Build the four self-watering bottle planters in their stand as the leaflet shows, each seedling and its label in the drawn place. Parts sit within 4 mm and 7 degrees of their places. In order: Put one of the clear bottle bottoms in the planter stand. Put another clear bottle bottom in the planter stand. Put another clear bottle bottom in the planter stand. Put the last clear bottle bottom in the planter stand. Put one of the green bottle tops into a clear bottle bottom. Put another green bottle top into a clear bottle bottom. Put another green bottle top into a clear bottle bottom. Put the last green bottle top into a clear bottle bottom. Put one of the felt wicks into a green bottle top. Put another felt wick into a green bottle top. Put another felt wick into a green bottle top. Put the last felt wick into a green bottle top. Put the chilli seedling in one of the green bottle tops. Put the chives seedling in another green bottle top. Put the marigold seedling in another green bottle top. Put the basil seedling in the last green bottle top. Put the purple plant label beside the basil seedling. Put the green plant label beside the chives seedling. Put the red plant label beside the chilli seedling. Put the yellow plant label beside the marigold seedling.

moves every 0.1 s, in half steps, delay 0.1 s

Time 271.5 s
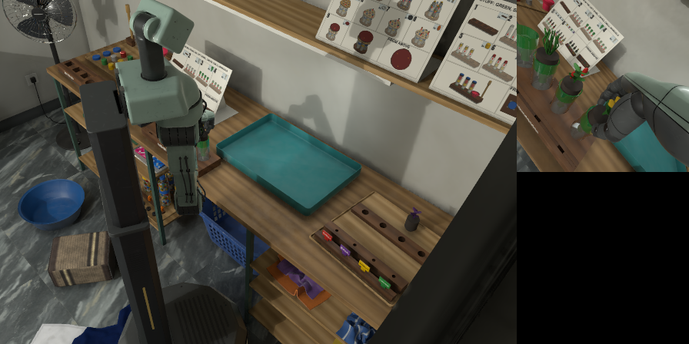C543 R455809641503600508542492591043t519524649i531586650m508586650r486552568e452807540

Ri500501500m500501500
Rt500499500i500502500m500501500
Rt500495500i500505500m500505500r500500501
Rt500494500i500507500m500508500r500498505
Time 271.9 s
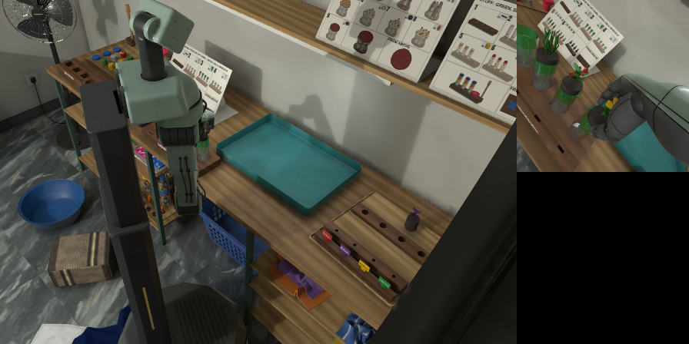C543 R455809641503600508542492591046t519523649i531588650m508588650r486552568e452807540

Rm500506500r500499506
Rt500498500r500499506
R500494500r500499506
R500470500r500498505
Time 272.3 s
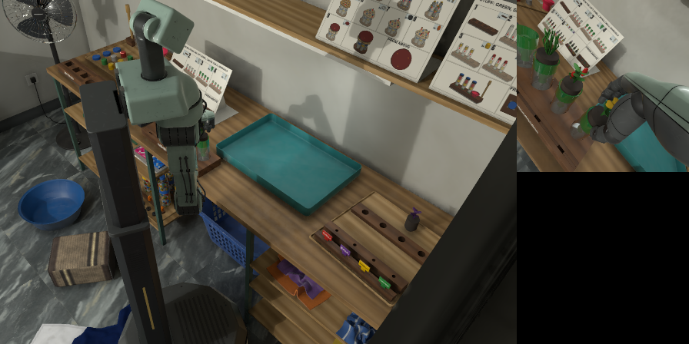C543 R455809641503600508542492591058t519517649i531594650m508595650r486551575e452807540

R504448499i500501500m500501499r500498504
R527446491499504499500t501499500i500502500m500502499
R556456487499508499500
R580484481499510501500m500501500
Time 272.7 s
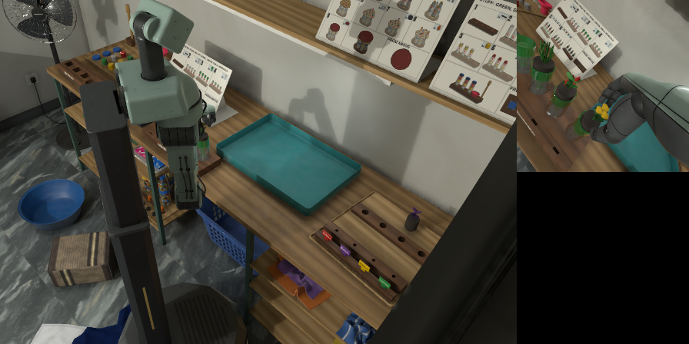C543 R460799640504600508543492590059t519517649i531595650m508596649r487548579e453805547

R596510474499512501500
R602520474499514499500
R600522476499514499500
R600524476499512499500
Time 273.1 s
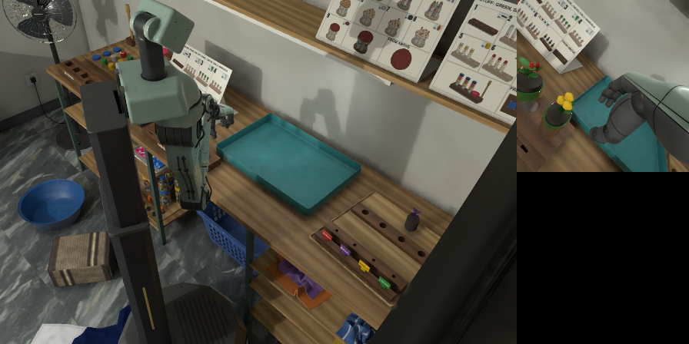C543 R481800635503600506552493585060t520516649i531596650m508596649r487548579e459806543

R600522476500514500500
R601522477500514500500
R601522477499514499500
R601518477499514499500
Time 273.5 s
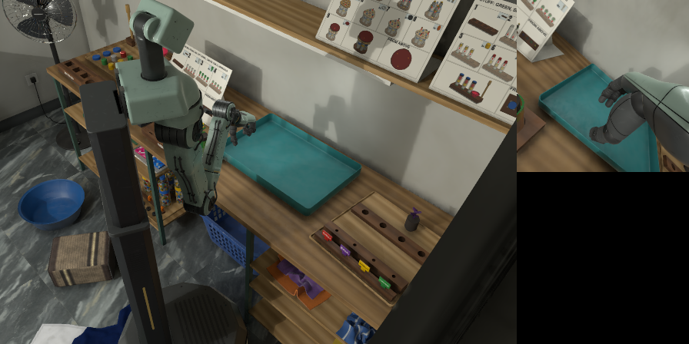C543 R501805630503600506559494581060t520516649i531596650m508596649r487548579e462807540

R601518477499514499500
R601518477499512499500
R601516477499512499500
R601514477500514497500
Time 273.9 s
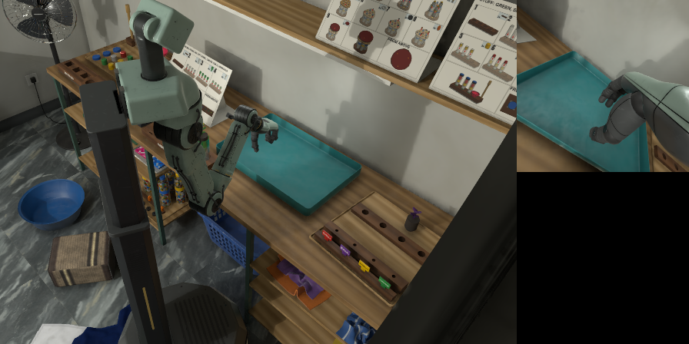C543 R526809624503600504567495574060t520516649i531596650m508596649r487548579e470806541

R603514476500514497500
R602514474499514499500
R602512474499514499500
R602512474500514500500
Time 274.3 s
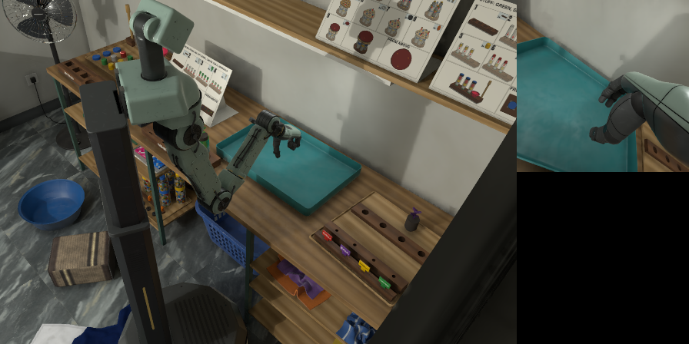C543 R549813619503600503575496566061t520516649i531596650m508596649r487548579e479803543

R600510473500514500500
R600510470499514499500
R600508467500514497500
R599506466500514497500
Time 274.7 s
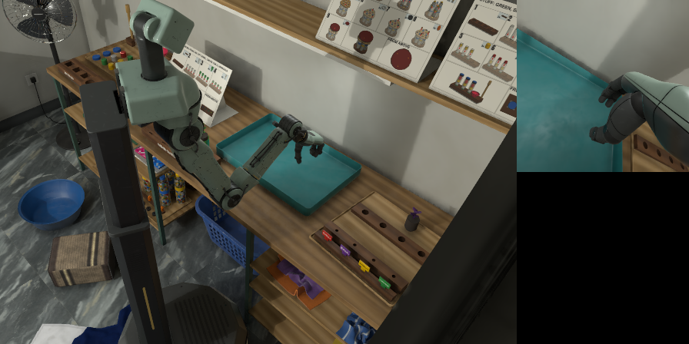C543 R569815613502600502581497559061t520516649i531596650m508596649r487548579e487800544

R599504463499514499500
R596500460499514499500
R597498457499514499500
R594496454500514497500
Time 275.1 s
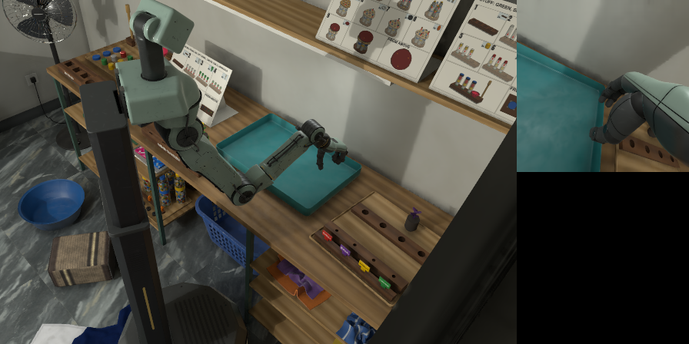C543 R594816604502600501587498549061t520516649i531596650m508596649r487548579e502793545

R591494451500514497500
R590492447500514500500
R586490448500514500500
R568490456499512499500
